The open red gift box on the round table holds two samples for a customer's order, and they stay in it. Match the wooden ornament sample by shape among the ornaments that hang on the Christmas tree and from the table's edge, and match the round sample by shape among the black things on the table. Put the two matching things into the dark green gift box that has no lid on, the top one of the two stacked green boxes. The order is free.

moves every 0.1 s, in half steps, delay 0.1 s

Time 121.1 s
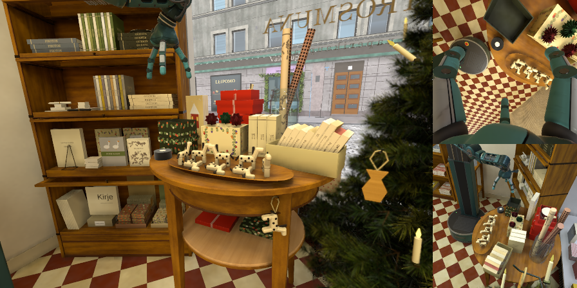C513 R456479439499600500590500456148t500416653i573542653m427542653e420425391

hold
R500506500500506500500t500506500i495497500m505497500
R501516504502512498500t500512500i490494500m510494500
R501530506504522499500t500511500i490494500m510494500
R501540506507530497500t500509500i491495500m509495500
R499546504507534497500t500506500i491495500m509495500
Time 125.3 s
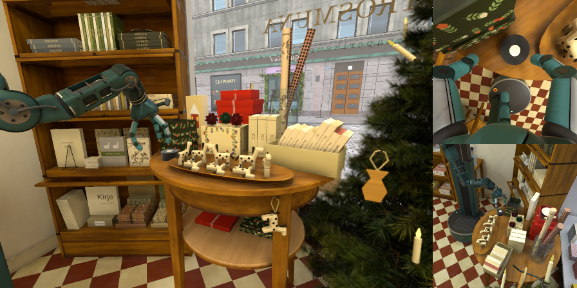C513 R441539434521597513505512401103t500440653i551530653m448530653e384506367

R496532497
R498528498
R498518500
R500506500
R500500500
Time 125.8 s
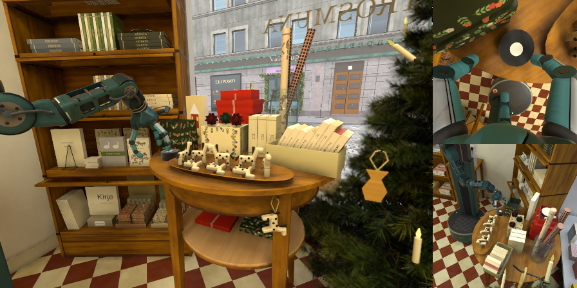C513 R441546433521597513504512401103t500440653i551530653m448530653e382507365

hold
R502500498500500502500
R517498496497496504500
R533494495495492507500
R540492492495492507500
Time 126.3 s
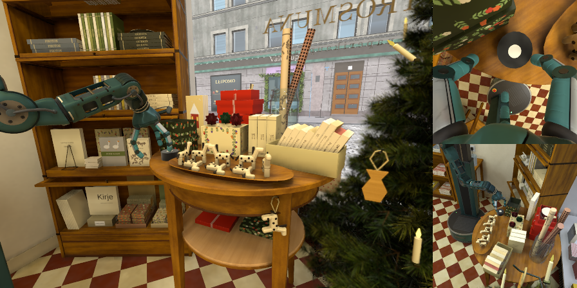C513 R443545433519598512506511401103t500440653i551530653m448530653e383506366

R536494491497492508500
R521496493
hold
hold
hold
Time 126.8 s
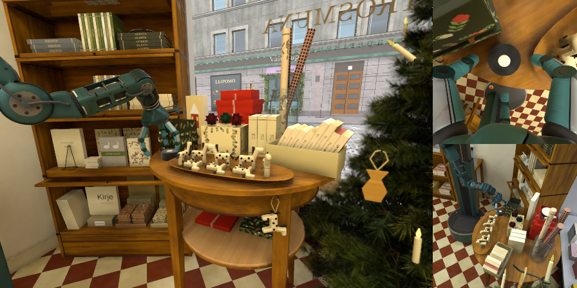C513 R449544431514598511510509401103t500440653i551530653m448530653e391502368

Rt500503500i498499500m502499500
R502504500t500505500i497498500m504498500
R502508498t500509500i491495500m509495500
R500510498t500501500i499499500m502499500
R500510498t500505500i493496500m507496500
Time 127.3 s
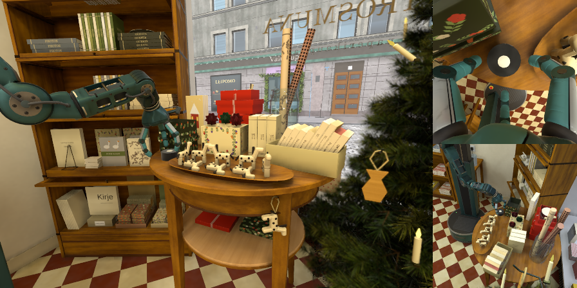C513 R449545431514598511510509401091t500446653i547527653m454527653e391502368

R500510500t500497500i503502500m496502500
R500510500
R500510500
R500510500
R500510500
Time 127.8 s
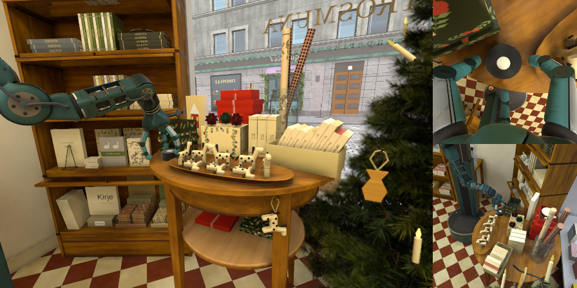C513 R449548431514598511510509401096t500444653i548528653m451528653e391502368

R498510500
R500510500
R500510500
hold
hold
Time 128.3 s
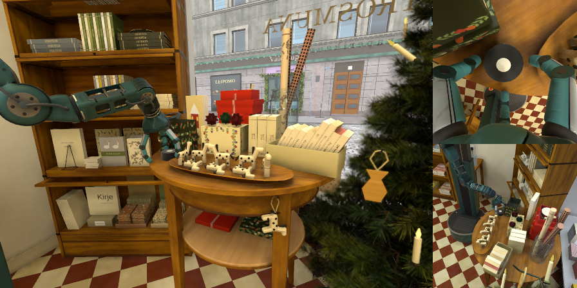C513 R449551431514598511510509401097t500444653i549528653m451528653e390502368

hold
Rt500513500i491495500
hold
Rt500512500i491495500
Ri493496500
Rt500504499i492496499
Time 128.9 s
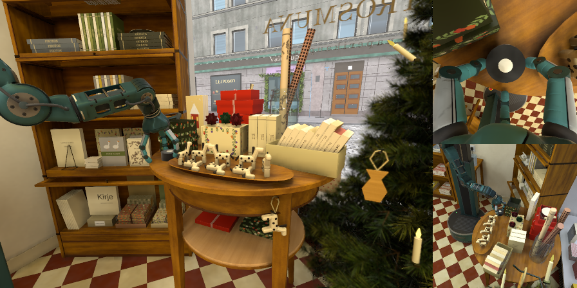C513 R449551431514598511510509401083t500456653i541524653m451528653e390502368

Rt500506499i492495499
Rt500507498
Rt500509498
Rt500509498
Rt500509498
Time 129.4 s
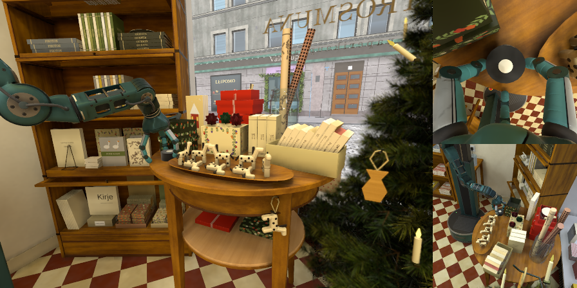C513 R449551431514598510510509401081t500457652i540523653m451528653e390502368

hold
hold
R500478500
R498454498
R491432495499504504500
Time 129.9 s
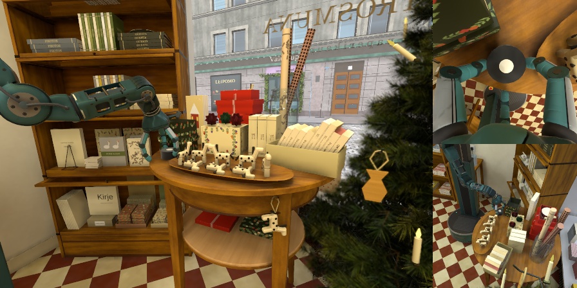C513 R449548431514598511510509401081t500458652i541524653m451528653e390502368

R483420491497506508500
R482406495497508508500
R483398504495510509500
R489396521495510509500
R498406538495512507500
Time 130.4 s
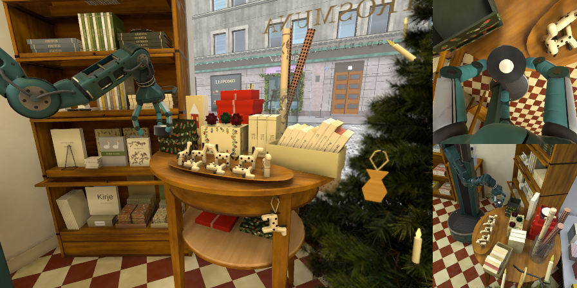C513 R445524430508599507502507400081t500458652i541524653m451528653e394499371

R509432566497516504500
R516460587502518500500
R518490598505518497500
R519510594505516495500
R514516573505512495500
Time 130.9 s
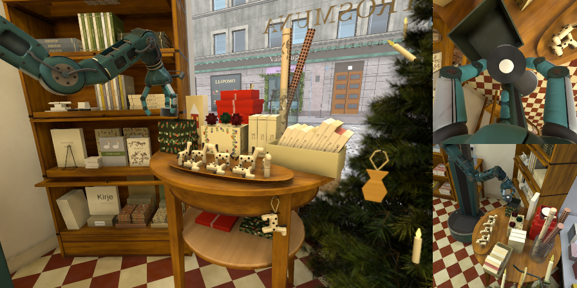C513 R448512451507600506487507401081t500458652i541524653m451528653e400485386

R509512550507508495500
R504508525
R503504508502502498500
hold
R500500500
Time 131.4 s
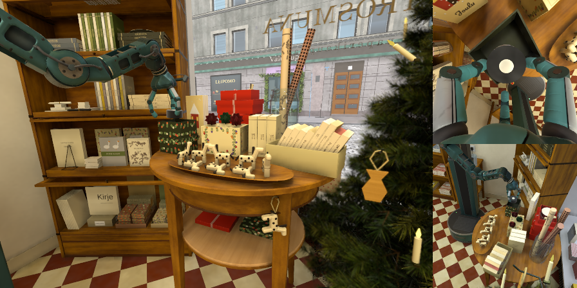C513 R450514461510599508482510402081t500458652i541524653m451528653e400480392

hold
hold
R500516500
R500532502502502502500
R500542502
R500544500
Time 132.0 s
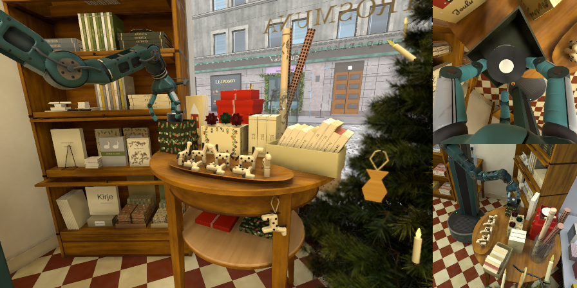C513 R450519461509599509481510402081t500458652i541524653m451528653e399481391

R500544500
R500542500
R500534500
R500526500
R500520500
